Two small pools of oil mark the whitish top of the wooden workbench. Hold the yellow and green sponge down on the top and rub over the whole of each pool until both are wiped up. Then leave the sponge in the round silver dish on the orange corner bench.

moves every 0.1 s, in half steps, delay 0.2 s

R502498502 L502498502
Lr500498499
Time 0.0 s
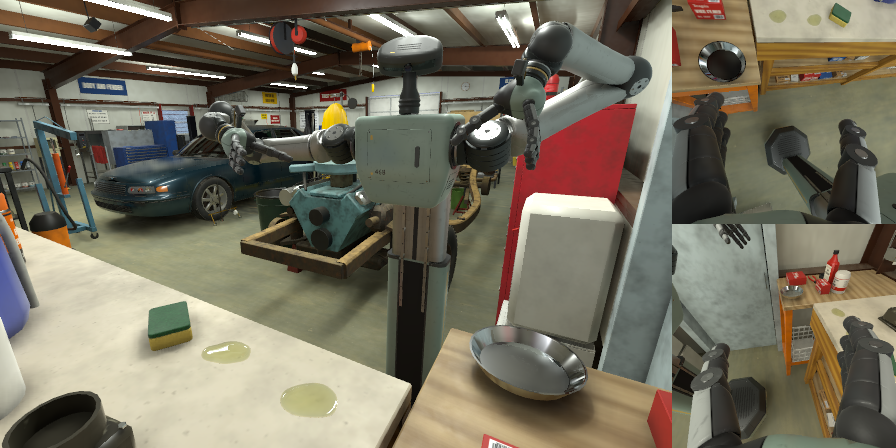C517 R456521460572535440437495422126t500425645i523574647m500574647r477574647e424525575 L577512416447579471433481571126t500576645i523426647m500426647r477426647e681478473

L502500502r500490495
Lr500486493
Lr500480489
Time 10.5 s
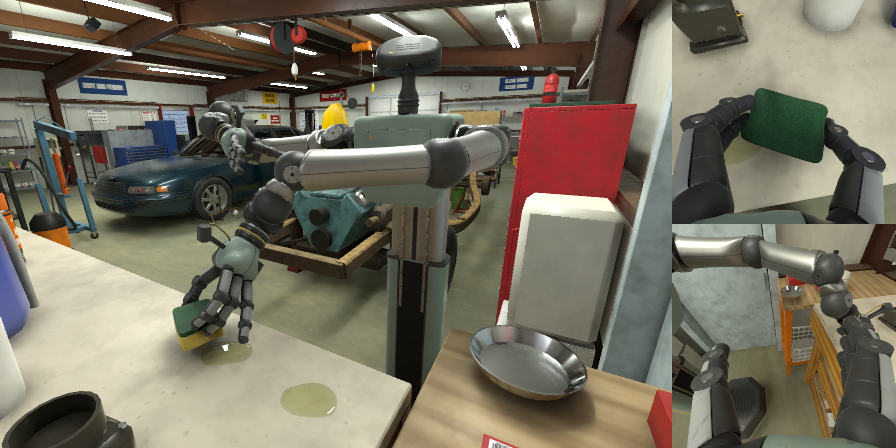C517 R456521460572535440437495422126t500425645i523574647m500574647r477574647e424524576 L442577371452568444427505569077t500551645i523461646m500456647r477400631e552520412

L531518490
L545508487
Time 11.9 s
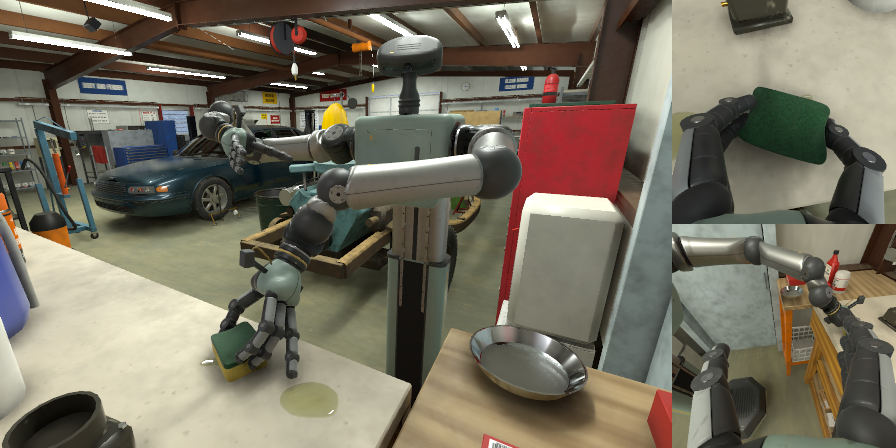C517 R456521460572535440437495422126t500425645i523574647m500574647r477574647e424524576 L459583360452568444427505569079t500551645i523461646m500455647r477400631e571523401

L450500529
L460500530
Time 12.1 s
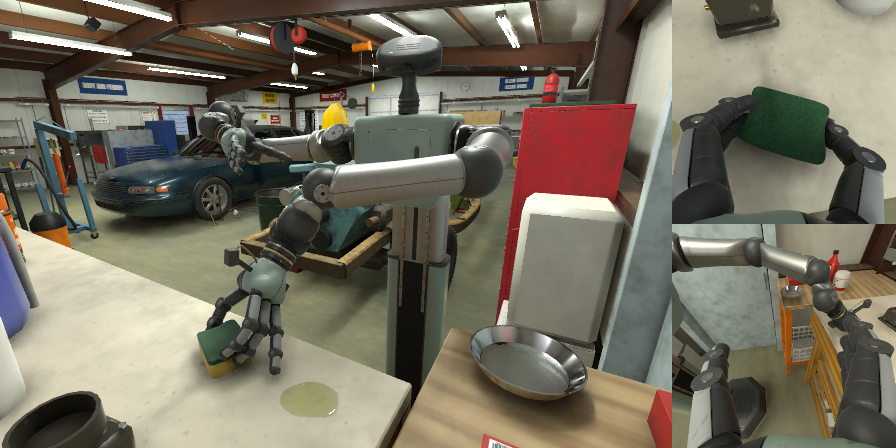C517 R455521460572535440437495422126t500425645i523574647m500574647r477574647e424524576 L453583363452568444427505569079t500551645i523460646m500455647r477400631e565523404

L486500529
L511500521
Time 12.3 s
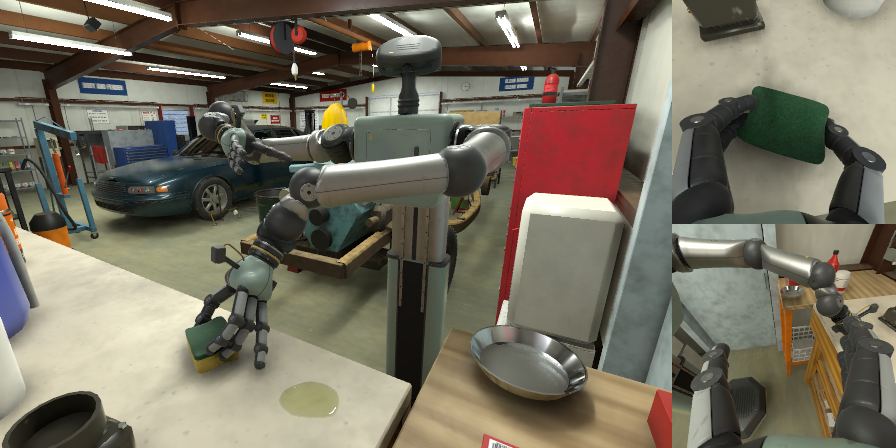C517 R455521460572535440437495422126t500425645i523574647m500574647r477574647e424524576 L447583366452568444427505569079t500551645i523460646m500455647r477400631e559523407

L536500504
L553500487
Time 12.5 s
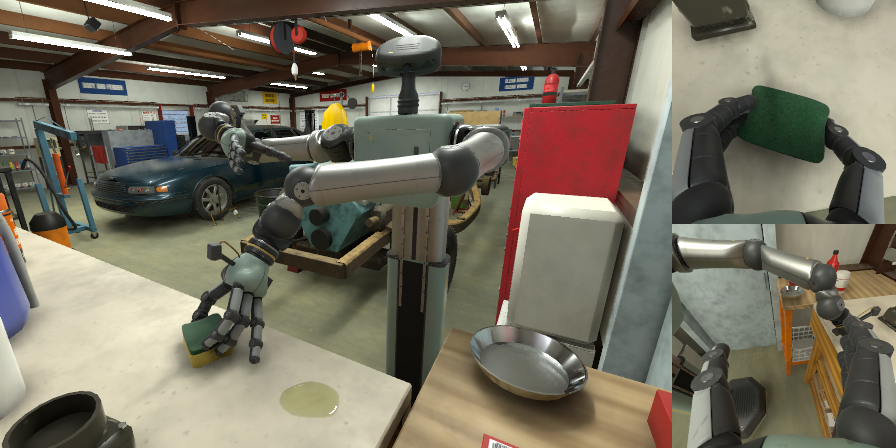C517 R455521460572535440437495422126t500425645i523574647m500574647r477574647e424524576 L446583368452568444427505569079t500551645i523460646m500455647r477400631e557523409

L561500474
L562500470
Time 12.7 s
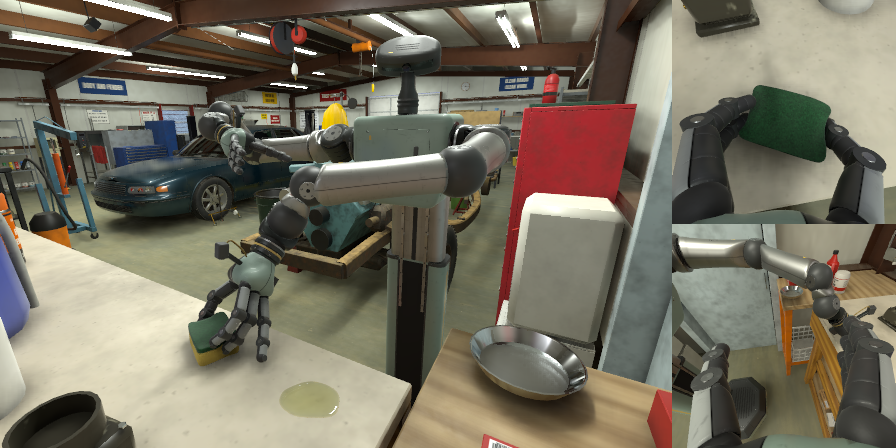C517 R455521460572535440437495422126t500425645i523574647m500574647r477574647e424524576 L450583368452568444428505569079t500551645i523460646m500455647r477400631e559523407

L560500468e553506475
L556500467
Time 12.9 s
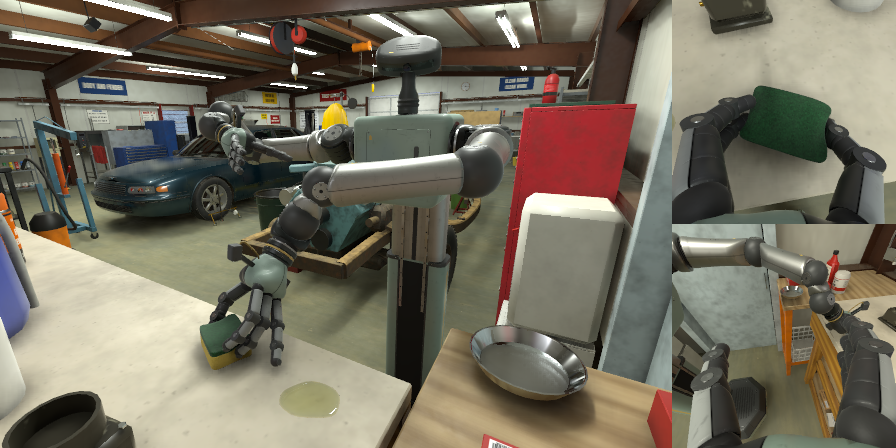C517 R456521460572535440437495422126t500425645i523574647m500574647r477574647e424524576 L456583365452567444427505569079t500552645i523460646m500455647r477400631e565523404

L554502463500496500500
L550500457500490500500
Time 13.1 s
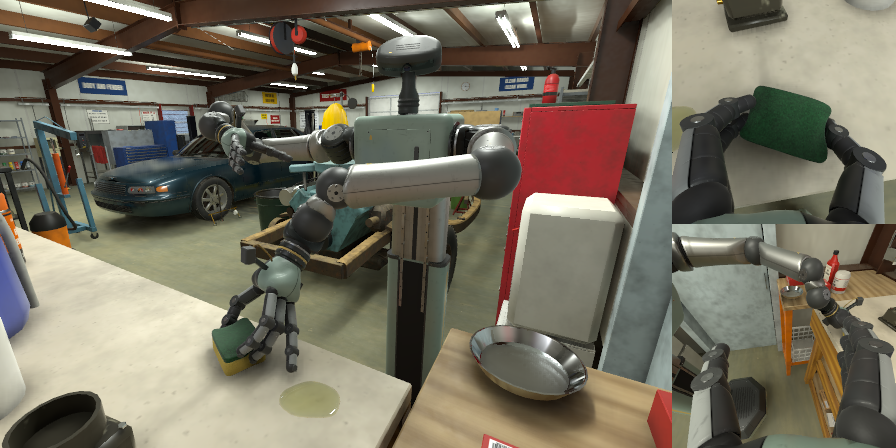C517 R456521460572535440437495422126t500425645i523574647m500574647r477574647e424524576 L462583362452568444427505569079t500552645i523460646m500455647r477400631e571523401

L545500455500488500500
L543500451500488500500
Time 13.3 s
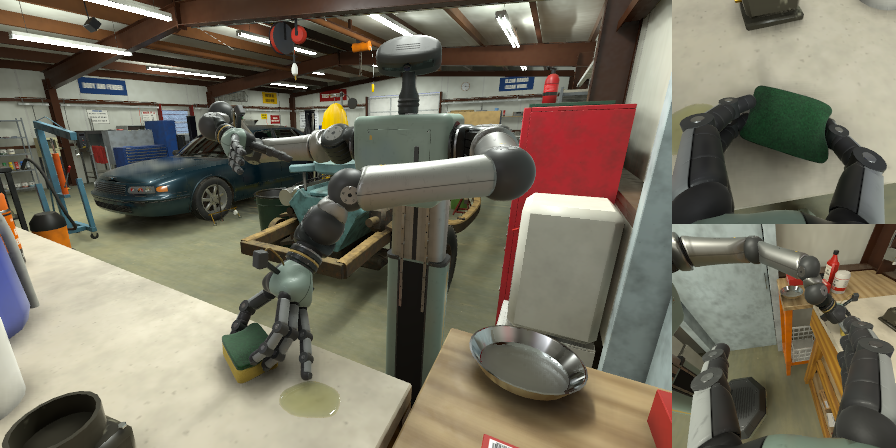C517 R456521460572535440437495422126t500425645i523574647m500574647r477574647e424524576 L467583358453567443426504567078t500552645i523460646m500456647r477400631e577524399

L543500451500488500500
L545500453500488500500
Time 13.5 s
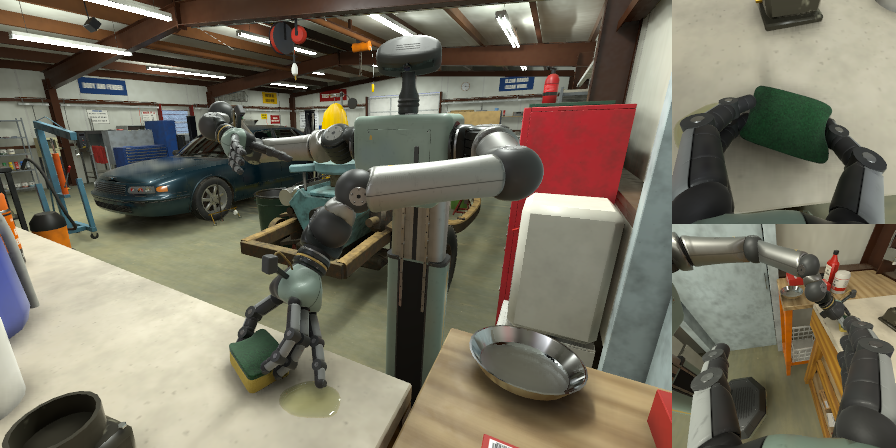C517 R456521460572535440437495422126t500425645i523574647m500574647r477574647e424524576 L472583353455567441423504564078t500552645i523461646m500456647r477400631e579523398

L550500463500490500500
L558498469500492500500
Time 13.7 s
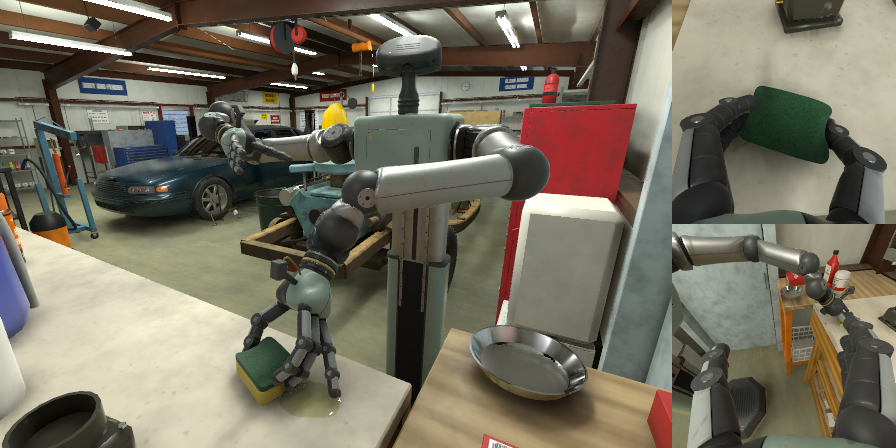C517 R456521460572535440437495422126t500425645i523574647m500574647r477574647e424524576 L476583348458568440421504561078t500552645i523461646m500456647r477400631e582523398

L563498478
L565500486
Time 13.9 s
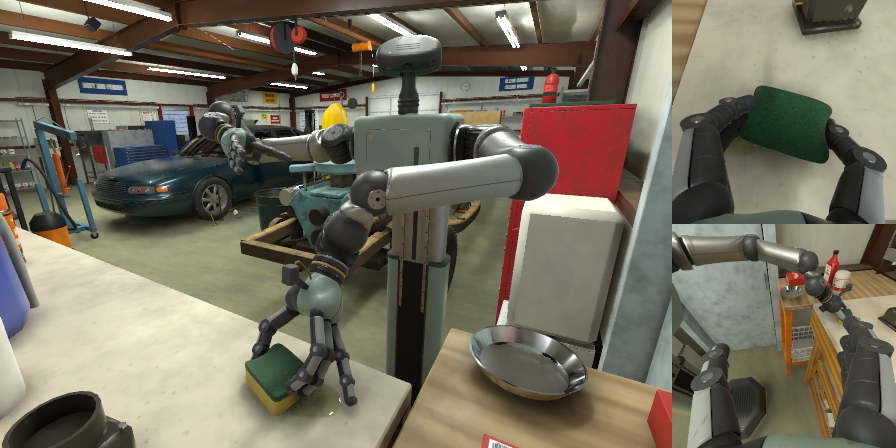C517 R455521460572535440437495422126t500425645i523574647m500574647r477574647e424524576 L481583344460568438419504558078t500552645i523461646m500456647r477400631e585523397

L565500488
L563500488
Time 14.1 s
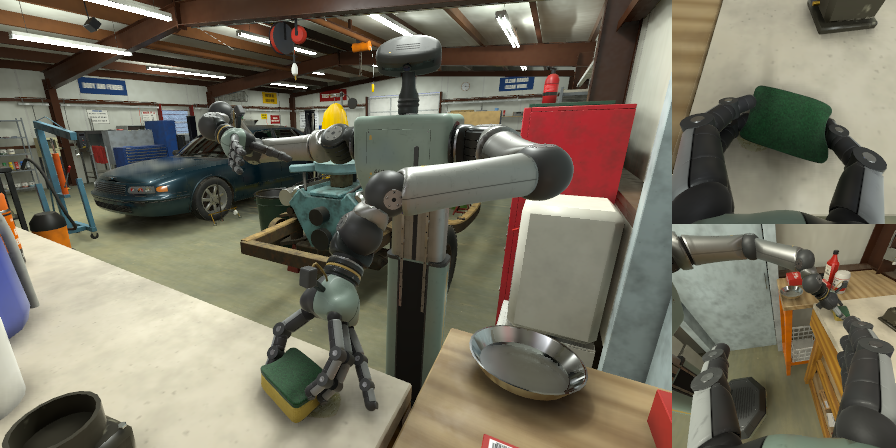C517 R456521460572535440437495422126t500425645i523574647m500574647r477574647e424524576 L488583342460568438418504557078t500552645i523461646m500456647r477400631e590523396

L549500483
L531500478
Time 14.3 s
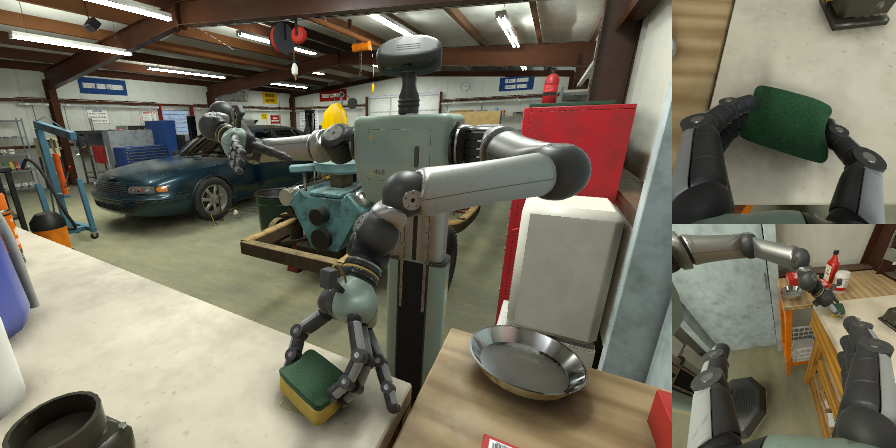C517 R456521460572535440437495422126t500425645i523574647m500574647r477574647e424524576 L494583341460567438418504557078t500552645i523461646m500456647r477400631e597523395

L501500482
L475502487
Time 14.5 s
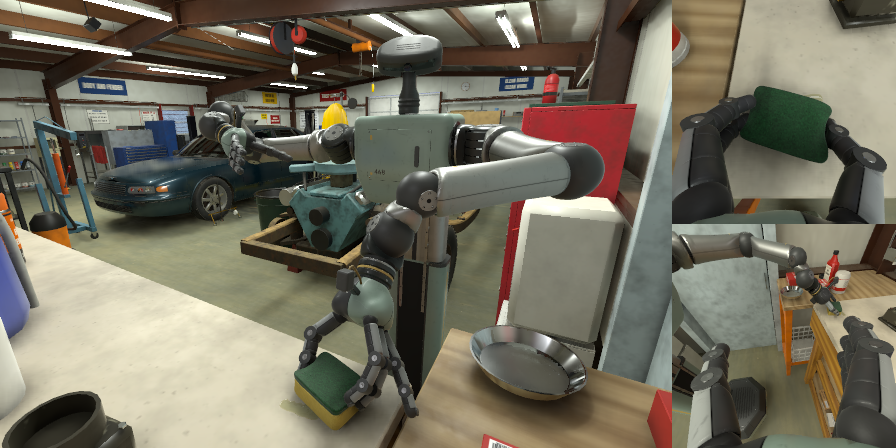C517 R456521460572535440437495422126t500425645i523574647m500574647r477574647e424524576 L499583339460567438418504557078t500552645i523461646m500456647r477400631e602522394

L454500499
L444500509
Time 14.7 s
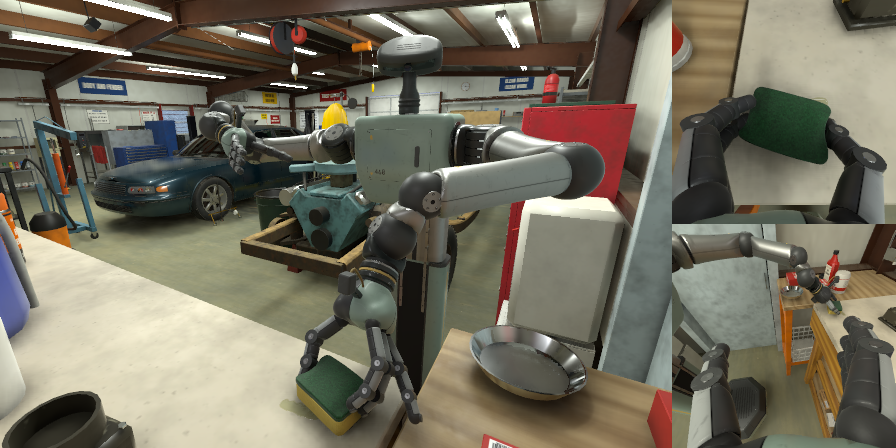C517 R456520460572535440437495422126t500425645i523574647m500574647r477574647e424524576 L498583337460568438418504557079t500552645i523461646m500455647r477400631e602522394

L439500516
L441500519
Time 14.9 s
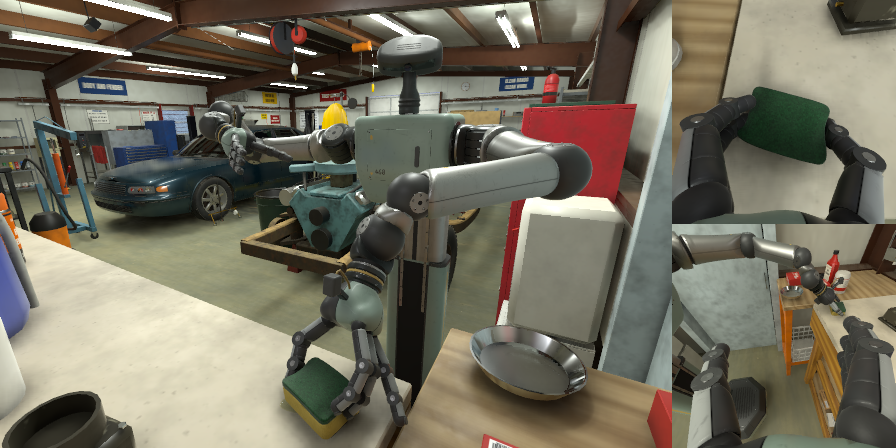C517 R456521460572535440437495422126t500425645i523574647m500574647r477574647e424524576 L492583337461568438418504557079t500551645i523460646m500455647r477400631e597522395

L453500523
L469500526
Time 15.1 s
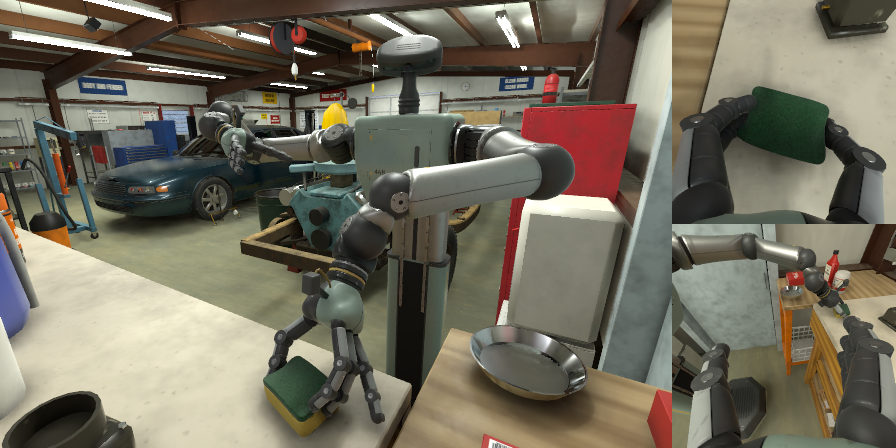C517 R456521460572535440437495422126t500425645i523574647m500574647r477574647e424524576 L486583338461568438418504557079t500551645i523460646m500455647r477400631e590523396

L499500522
L527500514
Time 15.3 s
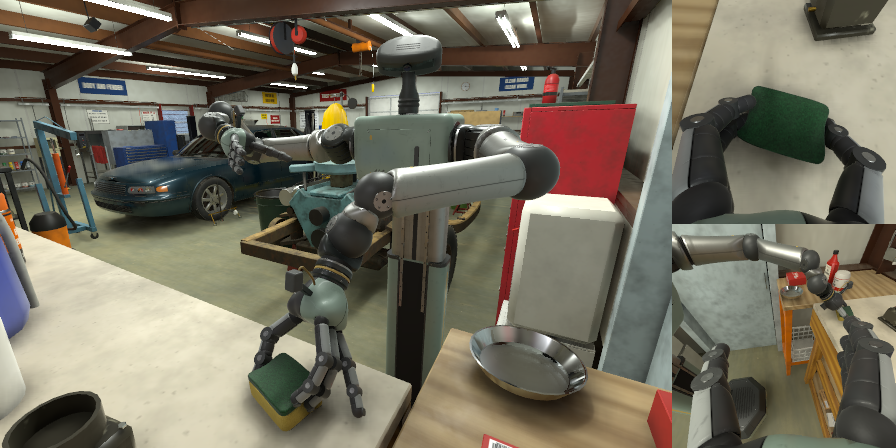C517 R455521460572535440437495422126t500425645i523574647m500574647r477574647e424524576 L481583340461568438418504557079t500551645i523460646m500455647r477400631e585523397

L548500501
L559500489
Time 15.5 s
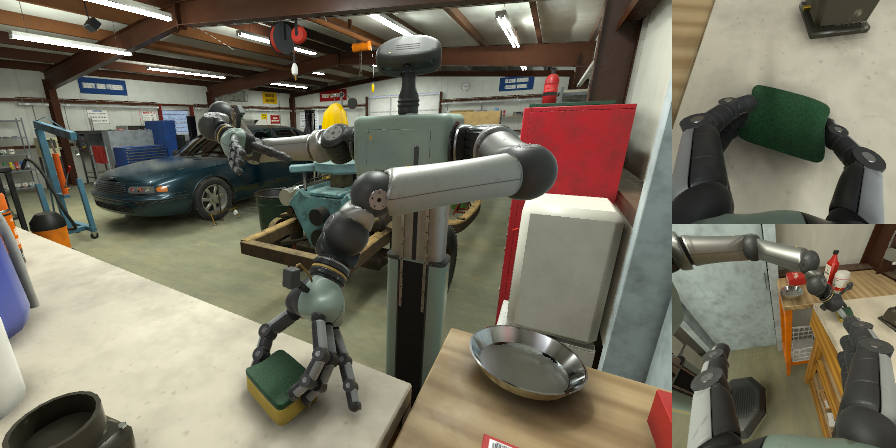C517 R455521460572535440437495422126t500425645i523574647m500574647r477574647e424524576 L481583342461567438418505557079t500551645i523460646m500455647r477400631e584523397

L565500482
L563500480
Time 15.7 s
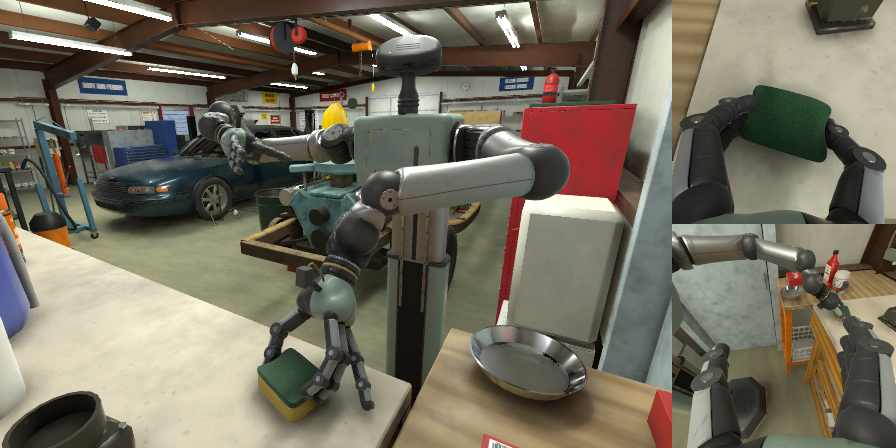C517 R455521460572535440437495422126t500425645i523574647m500574647r477574647e424524576 L486583342460567438418504557079t500552645i523460646m500455647r477400631e589523396

L555500483
L543500487
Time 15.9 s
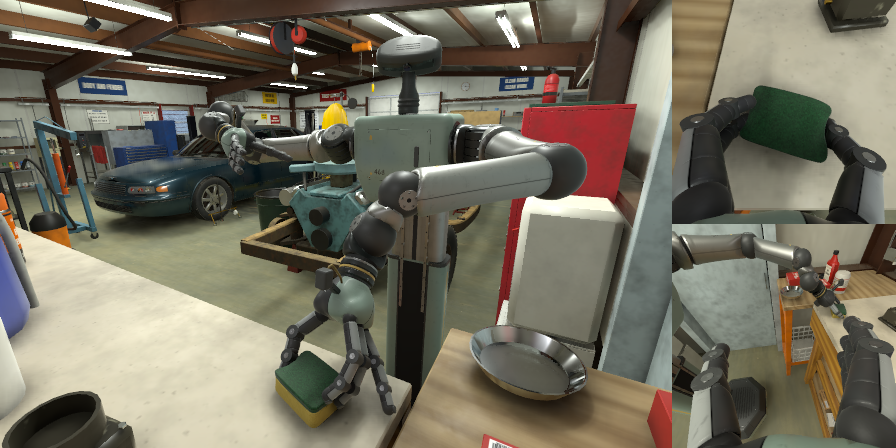C517 R456521460572535440437495422126t500425645i523574647m500574647r477574647e424524576 L493583340460567438418504557079t500552645i523460646m500455647r477400631e595522395

L528500494
hold
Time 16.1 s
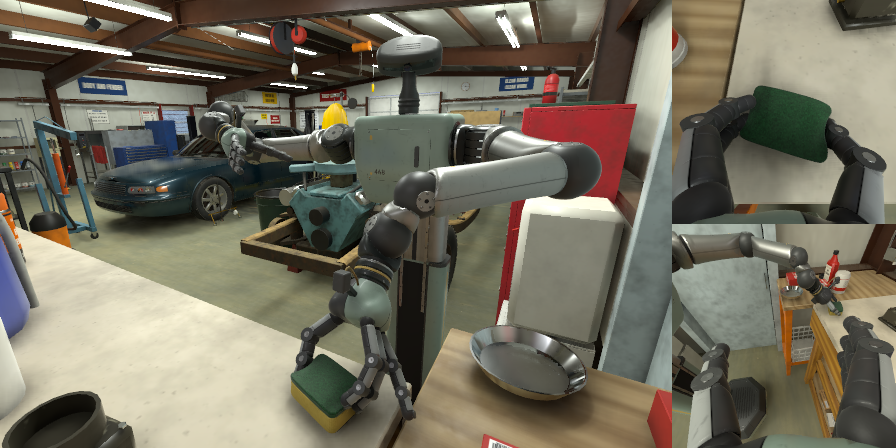C517 R456521460572535440437495422126t500425645i523574647m500574647r477574647e424524576 L498583338460567438418504557079t500552645i523460646m500455647r477400631e601522395

hold
hold
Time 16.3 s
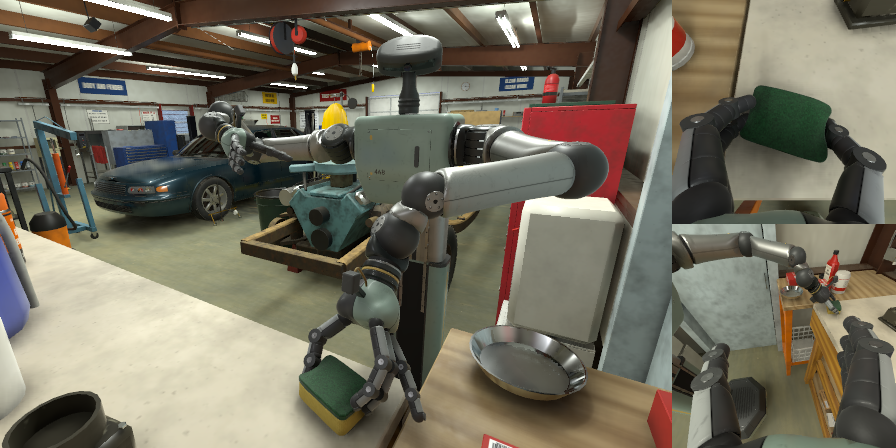C517 R456521460572535440437495422126t500425645i523574647m500574647r477574647e424524576 L500583338460567438418504557079t500552645i523460646m500455647r477400631e603522394

L510486501
L518470503
